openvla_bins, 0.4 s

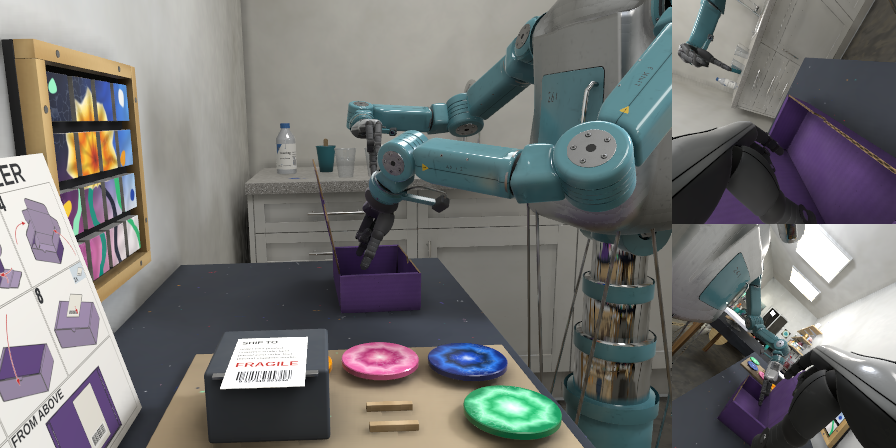R 91 -148 1300, 6 91 -40, 2 -41 -91, 57, tips 15 -2 124, 15 96 125, 6 43 74. L 49 58 1022, -36 92 15, 4 18 -98, 57, tips 15 2 124, 15 -96 125, 6 -44 74. Base. Camera 322, -2 -98 -18

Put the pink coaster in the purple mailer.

128 128 128 128 128 128 151 128 128 128 128 128 128 128 128 128 159 95 88 133 117 98 153 128 128 128 128 128 128 128 128 128 128 128 128
